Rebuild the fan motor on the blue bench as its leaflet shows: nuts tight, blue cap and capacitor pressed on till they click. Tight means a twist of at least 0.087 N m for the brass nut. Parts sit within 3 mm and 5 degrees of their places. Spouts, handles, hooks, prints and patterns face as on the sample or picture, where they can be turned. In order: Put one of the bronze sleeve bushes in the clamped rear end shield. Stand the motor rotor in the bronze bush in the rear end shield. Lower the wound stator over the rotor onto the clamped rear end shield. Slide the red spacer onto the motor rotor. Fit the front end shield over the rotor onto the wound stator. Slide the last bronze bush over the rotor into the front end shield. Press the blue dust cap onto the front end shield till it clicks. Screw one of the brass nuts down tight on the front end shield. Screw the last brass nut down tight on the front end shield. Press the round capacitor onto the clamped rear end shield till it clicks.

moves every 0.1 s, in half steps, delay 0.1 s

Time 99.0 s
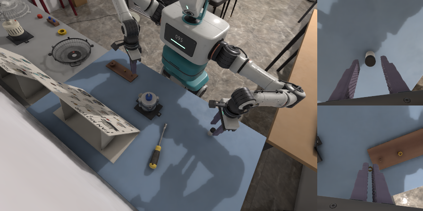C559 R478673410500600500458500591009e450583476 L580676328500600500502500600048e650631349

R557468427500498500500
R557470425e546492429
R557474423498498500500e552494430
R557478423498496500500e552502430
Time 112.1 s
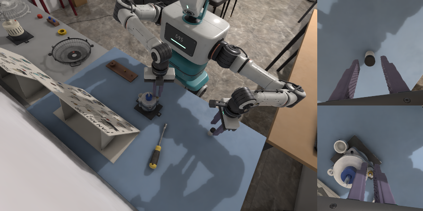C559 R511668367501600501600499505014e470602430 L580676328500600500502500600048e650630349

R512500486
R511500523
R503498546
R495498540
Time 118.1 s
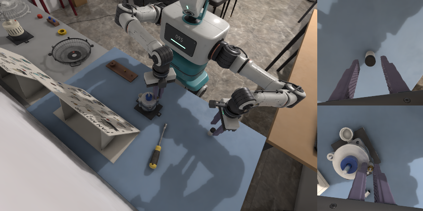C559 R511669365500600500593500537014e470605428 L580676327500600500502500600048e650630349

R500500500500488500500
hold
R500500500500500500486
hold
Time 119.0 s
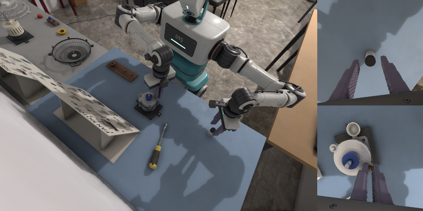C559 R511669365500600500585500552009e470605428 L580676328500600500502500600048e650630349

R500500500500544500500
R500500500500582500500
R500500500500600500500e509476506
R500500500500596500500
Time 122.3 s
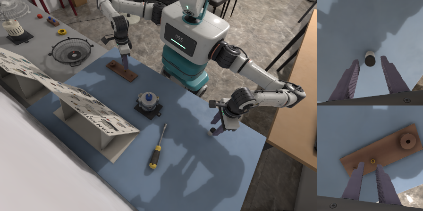C559 R463680425500600500463500593026e433624492 L580676328500600500502500600048e650630349

hold
R500502500
hold
hold
R500512500
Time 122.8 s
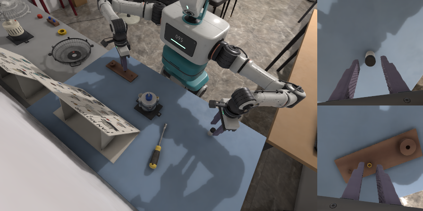C559 R462682426500600501459500591026e433626494 L580676328500600500502500600048e650630349

R500524498
R502528499498500500500
R500524500
R500514500
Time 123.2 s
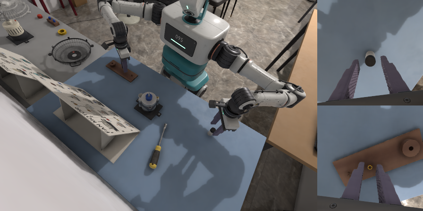C559 R462687426500600500459500591026e432628494 L580676327500600500502500600048e650630349

R500504500
hold
R500500500500500500474
hold
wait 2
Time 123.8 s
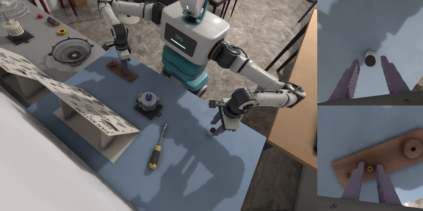C559 R462688426500600500459500591026e432629495 L580676328500600500502500600048e650630349

hold
hold
R500496500
R500484500
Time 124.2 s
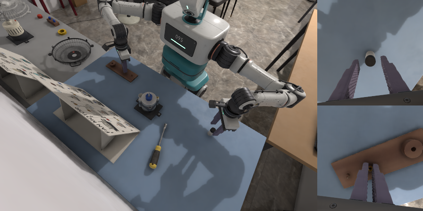C559 R462688426500600500459500591009e432629495 L580676328500600500502500600048e650630349

R500468498
R505448489
R514450475
R523456448e505468435
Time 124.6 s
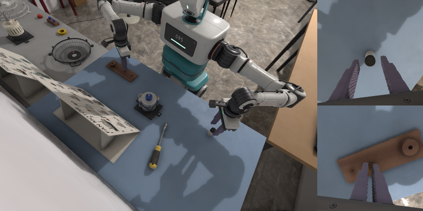C559 R463681424500600499459500591009e432626493 L580676328500600500502500600048e650630349

R532460427
R538464419
R539468415
R539470413
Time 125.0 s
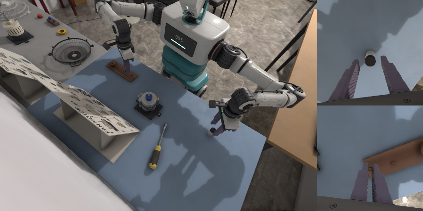C559 R470672408500600501459500591009e434620475 L580676328500600500502500600048e650631349

R539474413
R539478413
R539480413
R540480411
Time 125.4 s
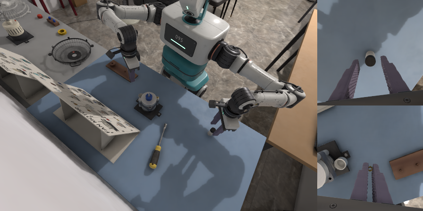C559 R478666388500600501459499591009e442615455 L580676328500600500502500600048e650631349

R540484411498498501500
R537488414
R533492422
R524500442498500500500
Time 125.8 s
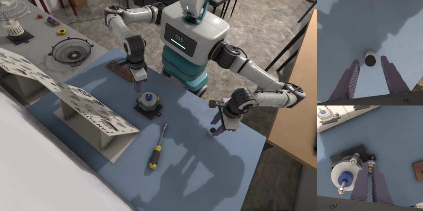C559 R487663369500600501458499591009e456612437 L580676327500600500502500600048e649631349

R515506463
R507506481
hold
hold
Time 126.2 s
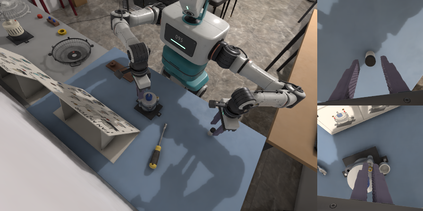C559 R490664362500600500458500591009e464612430 L580676327500600500502500600048e650631349

hold
R498510500
R498516500
R498516500
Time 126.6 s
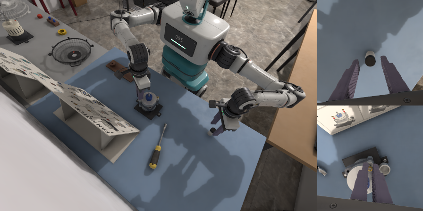C559 R489665362500600500458500591009e463613430 L580676328500600500502500600048e650631349

R500512500
R500512500
R500512500500508500500
R500512500500544500500
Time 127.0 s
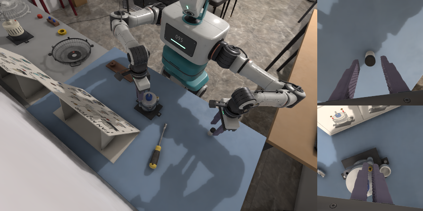C559 R489667362500600499459500591009e462614430 L580676328500600500502500600048e650631349

R500512500502584500500
R496508499500604500500e500490502
R496506499500608500500
R496506499500608500500
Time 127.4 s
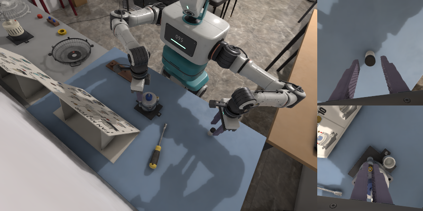C559 R490668362500600500521500598009e462613431 L580676328500600500502500600048e650631349

R496506499500608500500
R496506499500608500500
R496506499500606500500
R496506499500606500500
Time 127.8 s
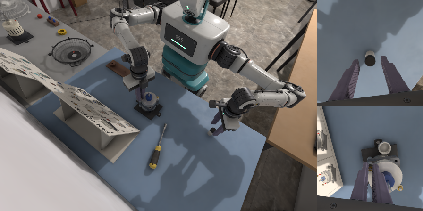C559 R490668362500600500586500552009e463611431 L580676328500600500502500600048e650631349

R496506499500600500500
R496506499500564500500
hold
hold
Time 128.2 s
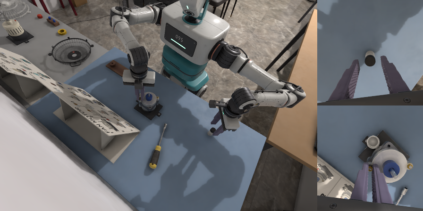C559 R490668362500600500600500497009e463610431 L580676328500600500502500600048e650631349

hold
R498500500
hold
hold
hold
R500500500
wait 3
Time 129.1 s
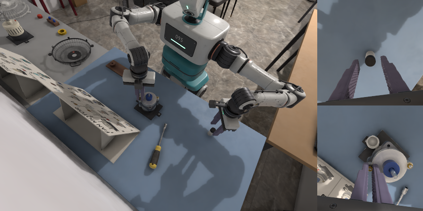C559 R490668362500600500600500496009e463609432 L580676328500600500502500600048e650631349

R500500500500500500510
R500500500500500500505
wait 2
R497500503
R491500512
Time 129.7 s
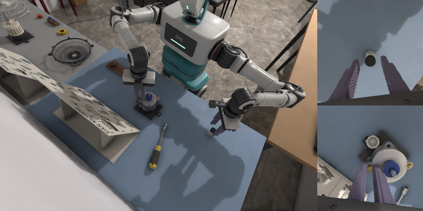C559 R490668362500600500600500496014e463609432 L580676328500600500502500600048e650631349

R488500514
R488500489
R491502467
R501502469
